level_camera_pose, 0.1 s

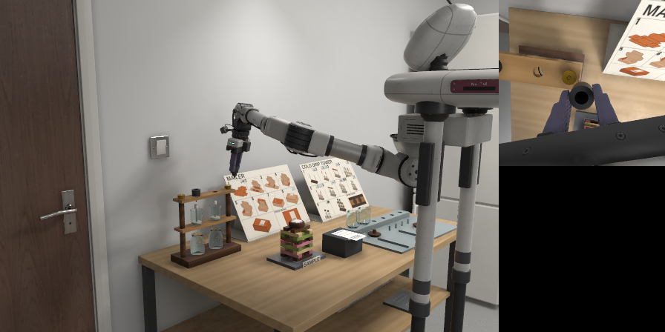R -61 309 1776, -18 98 9, 42 0 91, 31. Base. Camera 1419, 0 17 99, 100 1 0
R485577694482598509542500591031 B500500500

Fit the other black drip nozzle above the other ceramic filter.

R474578687481598508540500592001
